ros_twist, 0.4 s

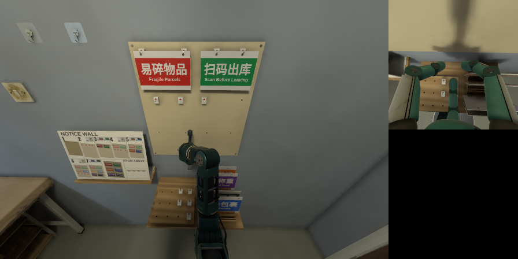R 48 571 254, 2 62 -79, 84 -44 -33, 37, tips 0 -27 152, 23 14 153, -23 13 152. Base. Head 86 33. Camera 36 89 734, 6 84 -54, 100 -7 0

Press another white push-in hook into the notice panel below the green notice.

twist: {linear: {x: -0.038, y: -0.047, z: -0.106}, angular: {x: -0.38, y: 0.03, z: 0.01}}
gripper: {position: 0.038}
thumb: {thumb_x: 0.000, thumb_y: 0.000, thumb_z: 0.000}
index: {index_x: 0.000, index_y: 0.000, index_z: 0.000}
middle: {middle_x: 0.000, middle_y: 0.000, middle_z: 0.000}
cmd_vel: {linear: {x: 0.000, y: 0.000}, angular: {z: 0.000}}
head: {pan: 0.00, tilt: 0.00}
